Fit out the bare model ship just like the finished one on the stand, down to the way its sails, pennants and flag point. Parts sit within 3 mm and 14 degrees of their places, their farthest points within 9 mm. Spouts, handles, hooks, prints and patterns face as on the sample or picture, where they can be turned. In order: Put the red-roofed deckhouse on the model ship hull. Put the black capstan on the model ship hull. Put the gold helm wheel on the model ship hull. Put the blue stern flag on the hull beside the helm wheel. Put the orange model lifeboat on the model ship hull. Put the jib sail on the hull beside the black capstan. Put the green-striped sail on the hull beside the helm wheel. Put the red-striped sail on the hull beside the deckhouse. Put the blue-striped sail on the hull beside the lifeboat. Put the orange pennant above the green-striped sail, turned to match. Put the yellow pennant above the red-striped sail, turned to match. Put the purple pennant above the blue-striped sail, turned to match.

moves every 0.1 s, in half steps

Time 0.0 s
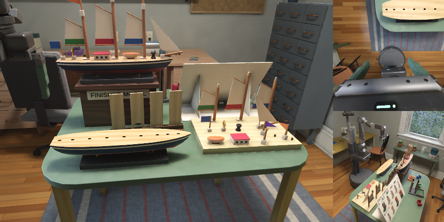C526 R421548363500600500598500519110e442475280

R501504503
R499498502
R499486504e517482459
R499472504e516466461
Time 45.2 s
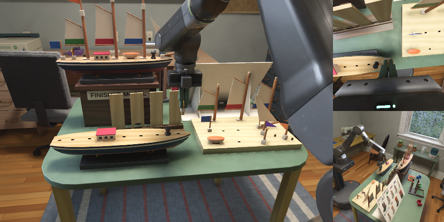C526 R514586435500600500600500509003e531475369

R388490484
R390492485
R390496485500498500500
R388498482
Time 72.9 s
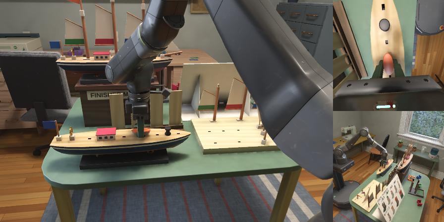C526 R480606421500600500511500401027e509486366

R501502503500500500500
hold
hold
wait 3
R501484504
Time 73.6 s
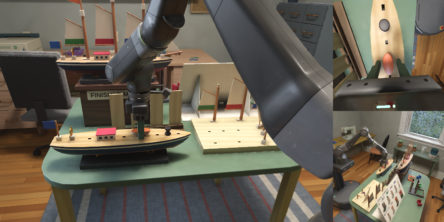C526 R480606421500600500511500401046e509485366

R503466505
R518460510
R539466516500500500480
R567472527
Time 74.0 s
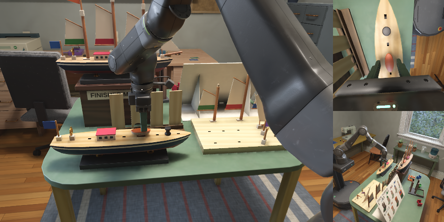C526 R484598422500600500511500401046e514481364

R589474536
R601478539
R605480539
R607484539
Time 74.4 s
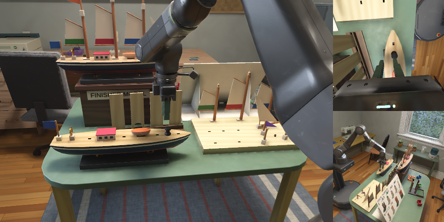C526 R505592430500600500511500401026e525476367

R607484541
R605486541
R605486541
R605484541
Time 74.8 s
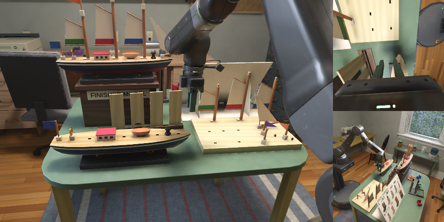C526 R527589438500600500511500401026e537475371

R604480543500500500500
R602478542498500506500
R600476543498502514500
R598474543499502518500
